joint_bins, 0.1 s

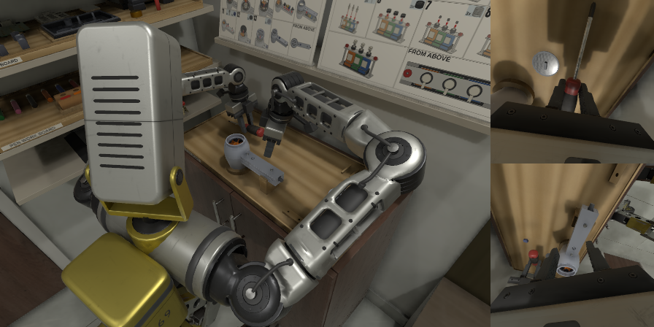R joints 120 25 -99 95 -60 75 -39, 431 -12 175, 6 28 -96, -95 -27 -14, 52. L joints 110 24 -120 57 122 -78 102, 591 187 76, 5 -13 -99, 97 -23 8, 26. Torso joints 267. Base. Camera -110 -346 683, 58 47 -67, 56 -82 -9

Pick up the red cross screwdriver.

128 137 130 132 128 107 137 120 135 138 133 145 137 137 130 37 128 128 128 128
